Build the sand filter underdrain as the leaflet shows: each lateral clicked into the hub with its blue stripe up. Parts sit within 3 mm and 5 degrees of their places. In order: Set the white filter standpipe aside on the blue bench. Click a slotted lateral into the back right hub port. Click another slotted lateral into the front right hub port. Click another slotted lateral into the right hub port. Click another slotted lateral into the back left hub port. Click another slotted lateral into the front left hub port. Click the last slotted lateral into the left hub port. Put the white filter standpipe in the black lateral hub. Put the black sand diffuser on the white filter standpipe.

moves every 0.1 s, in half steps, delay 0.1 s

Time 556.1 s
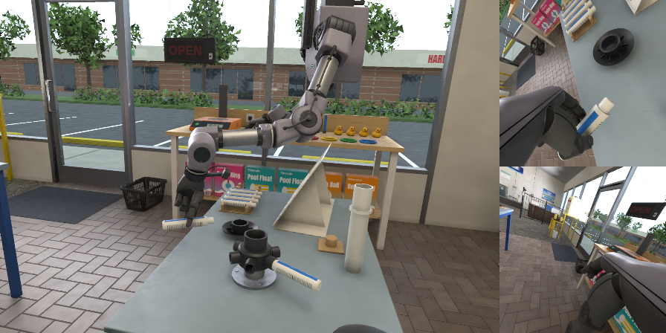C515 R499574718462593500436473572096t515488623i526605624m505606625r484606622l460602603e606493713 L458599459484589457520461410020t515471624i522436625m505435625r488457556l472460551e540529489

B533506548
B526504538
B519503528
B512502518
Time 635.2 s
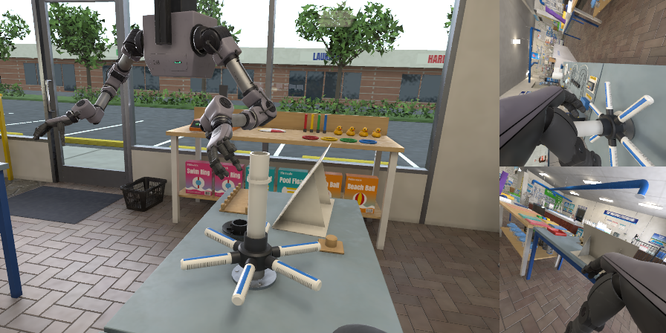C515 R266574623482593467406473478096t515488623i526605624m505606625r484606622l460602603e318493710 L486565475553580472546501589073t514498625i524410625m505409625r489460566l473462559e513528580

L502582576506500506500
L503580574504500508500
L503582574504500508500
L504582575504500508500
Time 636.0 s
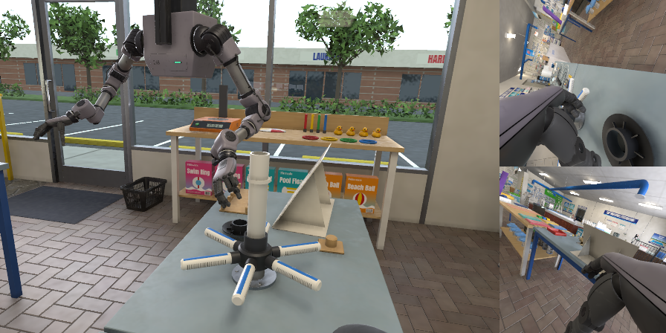C515 R266574623482593467406473478096t515488623i526605624m505606625r484606622l460602603e318493710 L487598505546586476546500589073t514498625i524410625m505409625r489460566l473462559e509531607

L505530503501500503500
L503512499
hold
hold
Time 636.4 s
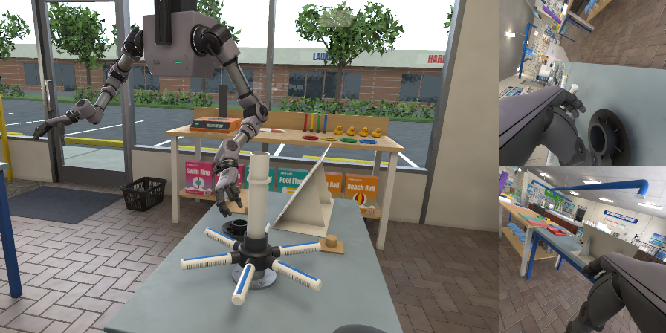C515 R266574623482593467406473478096t515488623i526605624m505606625r484606622l460602603e318493710 L488606507544587477546500589073t514498625i524410625m505409625r489460566l473462559e507532608

hold
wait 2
L505512496
L512522493
L516528491500502500500
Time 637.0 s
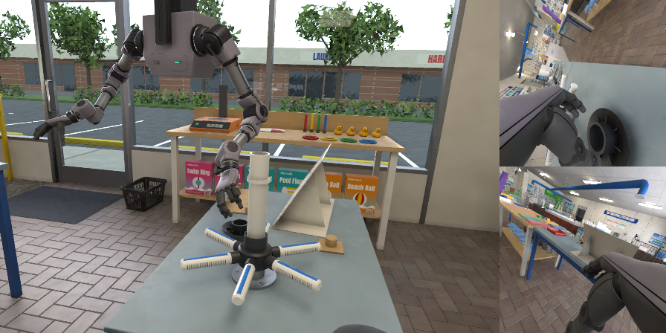C515 R266574623482593467406473478096t515488623i526605624m505606625r484606622l460602603e318493710 L489607507544587477546500589073t514498625i524410625m505409625r489460566l473462559e507532608

L514526493
L512526493
L509522494
L511520495
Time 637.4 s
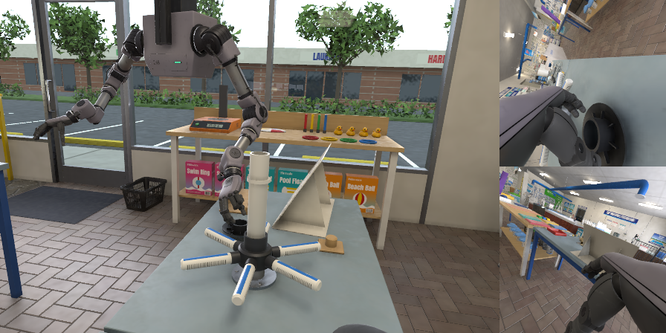C515 R266574623482593467406473478096t515488623i526605624m505606625r484606622l460602603e318493710 L492613506544587477547500589073t514498625i524410625m505409625r489460566l473462559e507533605

L511520495i500502500m500502500
L511520495t501497500i500505500m500505500
L508518496
L507512497t500497500i500505500m500505500
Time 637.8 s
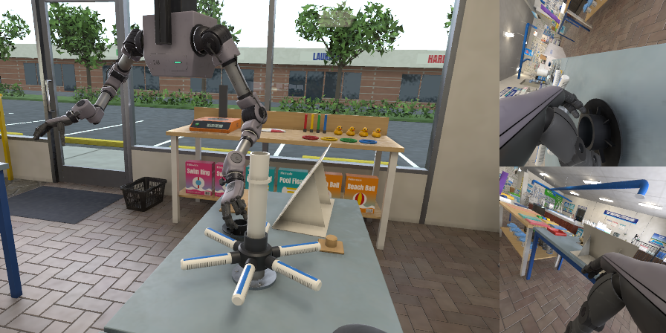C515 R266574623482593467406473478096t515488623i526605624m505606625r484606622l460602603e318493710 L494617504544587477546500589069t515496625i524413625m505412625r489460566l473462559e506534603

Lt500497500i500505500m500505500
Lt500497500i500505500m500505500
Lt500497500i500505500m500505500
Lt500497500i500505500m500505500
